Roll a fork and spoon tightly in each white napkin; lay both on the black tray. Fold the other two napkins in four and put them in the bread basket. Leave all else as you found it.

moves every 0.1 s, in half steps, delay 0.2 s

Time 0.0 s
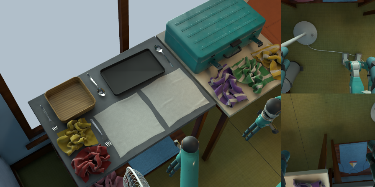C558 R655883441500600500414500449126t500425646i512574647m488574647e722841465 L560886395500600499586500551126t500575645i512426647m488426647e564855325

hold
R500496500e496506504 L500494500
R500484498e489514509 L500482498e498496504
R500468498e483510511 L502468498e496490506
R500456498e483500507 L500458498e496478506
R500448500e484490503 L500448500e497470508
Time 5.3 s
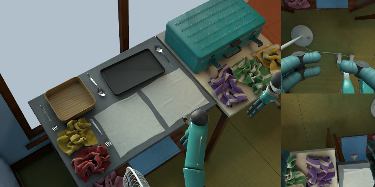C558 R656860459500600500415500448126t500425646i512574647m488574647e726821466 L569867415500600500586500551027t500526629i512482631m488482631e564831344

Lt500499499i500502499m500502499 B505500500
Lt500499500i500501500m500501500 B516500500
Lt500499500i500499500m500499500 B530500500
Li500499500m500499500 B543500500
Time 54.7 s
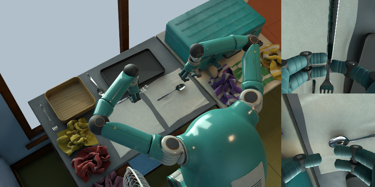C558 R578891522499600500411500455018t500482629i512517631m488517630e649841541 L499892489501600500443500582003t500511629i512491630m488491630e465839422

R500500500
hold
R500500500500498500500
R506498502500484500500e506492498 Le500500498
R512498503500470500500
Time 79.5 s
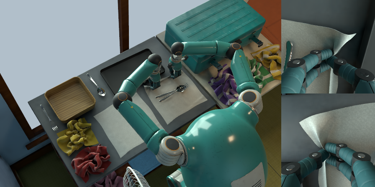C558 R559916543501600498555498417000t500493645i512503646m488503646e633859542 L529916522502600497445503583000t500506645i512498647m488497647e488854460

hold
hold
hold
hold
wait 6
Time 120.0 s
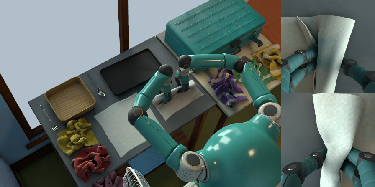C558 R569916520503600495552494415000t500493646i512511646m488508648e641860523 L543916504503600496448505585028t500522646i512476646m488477647e506854440

Lt500494499i500505500m500506499
Lt500494500i500505500m500506500
Li500505500m500505500
Lt500495500i500505500m500506500
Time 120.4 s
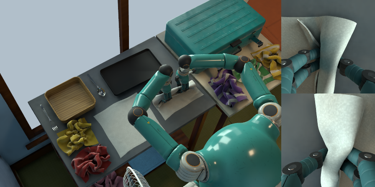C558 R569916520503600495552494415000t500493646i512511646m488508648e641860523 L543916504503600496448505585016t500516645i512482646m488482647e506854440

Lt500494499i500505500m500507499
Lt500494499i500505500m500508499
Lt500494500i500505500m500508499
Lt500499500i500506500m500503499
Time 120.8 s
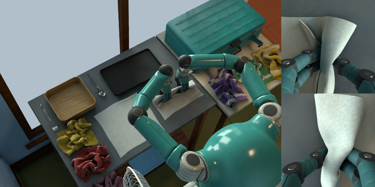C558 R569916520503600495552494415000t500493646i512511646m488508647e641860523 L543916504503600496448505585009t500511646i512487647m488485648e506854440

Li500507499
Lt500491496i500507497m500509496
Lt500485493i500510495m500513495
Rt500507497i500496499m500493497 Lt500480491i500513494m500517494
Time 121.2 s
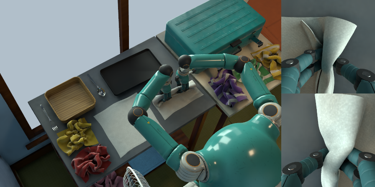C558 R569916520503600495552494415000t500494646i512511646m488507648e641860523 L543916504503600496448505585007t500511647i512489648m488486648e506854440

Rt500509496i500495498m500492497
Rt500507497i500496499m500493497 Lm500515494
Rt500508497
Ri500497499m500492497
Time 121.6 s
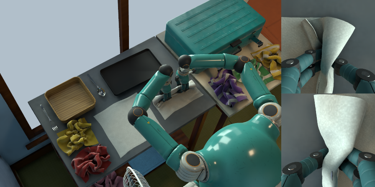C558 R569916520503600495552494415000t500494646i512511646m488507648e641860523 L543916504503600496448505585001t500507645i512490647m488489648e506854440

Ri500496498
Rt500508496m500491496
hold
hold
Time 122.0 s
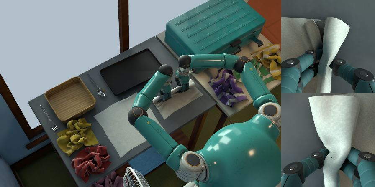C558 R569916520503600495552494415000t500495646i512510646m488508648e641860522 L543916504503600496448505585000t500504644i512491647m488492646e506854440

Ri500495498
Rt500508496m500490496
hold
Rt500509496
hold
Ri500494498
hold
Rm500489496
hold
Rt500510495m500489495
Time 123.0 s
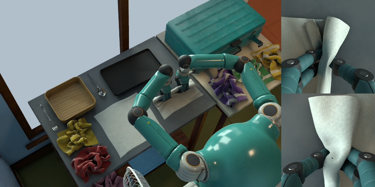C558 R569916520503600495552494415000t500495645i512510646m488508648e641860523 L543916504503600496448505585000t500504644i512491647m488492646e506854440

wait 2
Rt500511495i500494497m500489495
hold
Ri500493497m500488495
hold
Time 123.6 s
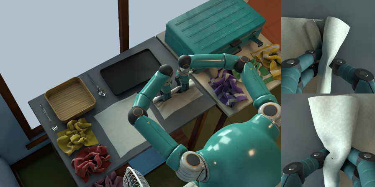C558 R569916520503600495552494415000t500495645i512510646m488508648e641860523 L543916504503600496448505585000t500504644i512491647m488492646e506854440

hold
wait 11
R500500498510500505500e512490503 L502500498508500505500
R502500496517500509500 L502498498515502509500
R502498496519500512500 L502498496517500511500
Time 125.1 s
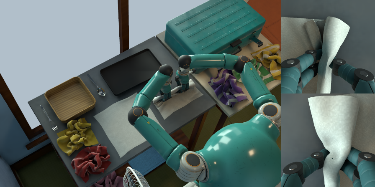C558 R569916520502600496552495415000t500496645i512510646m488508648e641860523 L543916504502600497448504585000t500504644i512491647m488492646e506854440

R502498496519500512500 L502498496519500512500
R502498496519500512500 L502498498519500512500
R502500496519500512500 L504498498519500512500
R502500496519500512500 L502498496519500512500
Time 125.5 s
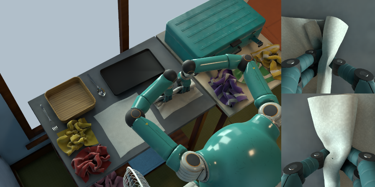C558 R569915520494599510551512415000t500496645i512510646m488508648e645859524 L544915504494599510449488585000t500504644i512491647m488492646e504853438

R500500496517500511500 L502498496517500511500
R500500498512500507500 L502500498510500507500
hold
hold
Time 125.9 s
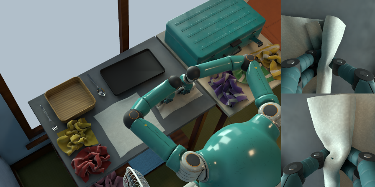C558 R569915519486596523550527418000t500496645i512510646m488508648e648859524 L544915503486596523450473583000t500504644i512491647m488492646e502852435

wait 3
Rt500510495i500494498m500489495 Lt500489494i500511495m500511495
R500502500498500498500t500498499i500504500m500500498 L498500498498500498500t500501498i500500498m500500498
R502502498496500498500t500478501i500519501m500519500 L500502498t500522502i500482501m500481501
R502502498496500498500t500471501i500523501m500527500 L500502498498500498500t500531502i500472501m500472501
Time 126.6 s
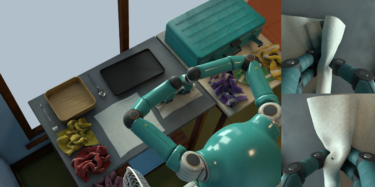C558 R569915519486596524550528418000t500496645i512510646m488508648e649859524 L544915503486596523450473583000t500504644i512491647m488492646e501852435

R502502496496500498500t500468501i500526501m500529500 L502500498496500498500t500533502i500471501m500469501
R502504494t500479499i500524500m500526499 L502500496i500477500m500478500
R504506494494500496500t500489499i500522500m500522499 L502504494494500498500i500482499m500483499
R507506492492498495500i500519500m500519499 L503506492492500495500i500485499m500487499
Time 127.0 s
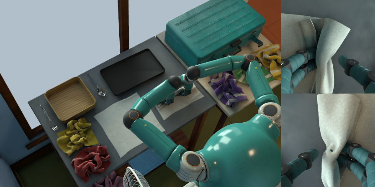C558 R569915519487597521550525417038t500470646i512526646m488525646e648859524 L544915503487597522450475583041t500530646i512473647m488472647e501852435

R507506490492498493500t500499500i500516500m500515499 L505504490492500495500m500490499
R507504490492500493500 L507502488492500495500i500491500
R507502488492500495500m500506500 L507500490490500495500m500497500
R507500488492500495500i500504501m500501501 L505496490490500495500i500497501m500504501
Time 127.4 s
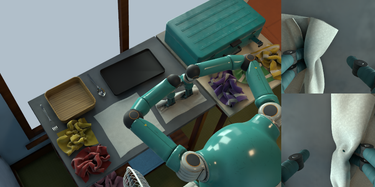C558 R570914518490598517551520416067t500460646i512543645m488544645e648858524 L545915502490598517449480584066t500540646i512458645m488456646e501852435

R507496490492500495500i500500501m500493502 L507494490492500495500i500500501m500507501
R507492490492500495500i500497501m500490502 L507492490494500496500i500506501
R507492490494500496500i500491501m500491501 L507492488494500496500i500508500
R507492488494500496500i500491500 L507490488494500498500m500502500
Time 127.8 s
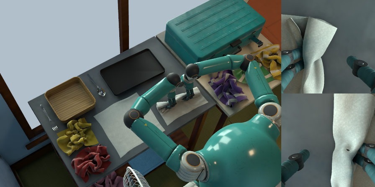C558 R571914515493599511552513415072t500460646i512550646m488548646e647858524 L546914499494599511449487585068t500540646i512453646m488457646e502852436

R507492488494500496500i500492500 L507490488492500497500i500504500
R507490488492500497500 L507492488492500495500
R507492488494500498500m500499500 L507492488494500496500
R509494487494500498500 L507494487496500498500
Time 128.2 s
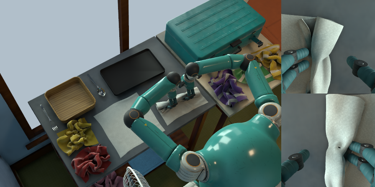C558 R573912513497600506552507415064t500460646i512541647m488540647e647858524 L548912497496600506449493586063t500540646i512460646m488460647e502851436

R509494487496500498500 L509494487496500498500
R509494487496500496500 L509494487496500498500
R507494485496500496500 L509494487496500498500e498490498
R507494485496500498500 L507494487496500498500
